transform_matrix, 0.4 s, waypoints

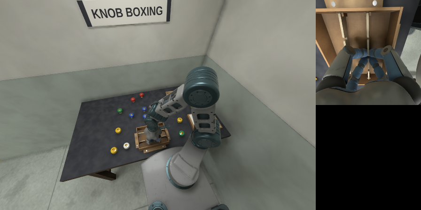R 295 87 30, 0 2 -100, -65 76 2, 6, tips 0 -13 156, 12 0 156, 0 13 157, -12 0 157. Base. Camera 13 140 741, 61 -19 -77, -30 -95 0
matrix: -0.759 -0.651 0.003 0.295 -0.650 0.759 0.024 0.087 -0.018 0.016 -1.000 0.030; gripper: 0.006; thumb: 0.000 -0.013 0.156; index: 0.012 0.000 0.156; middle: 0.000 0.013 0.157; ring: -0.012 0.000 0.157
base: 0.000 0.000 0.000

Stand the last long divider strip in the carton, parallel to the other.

matrix: -0.759 -0.651 0.002 0.295 -0.650 0.759 0.024 0.087 -0.017 0.017 -1.000 0.031; gripper: 0.010; thumb: 0.000 -0.015 0.156; index: 0.014 0.000 0.156; middle: 0.000 0.015 0.157; ring: -0.014 0.000 0.157
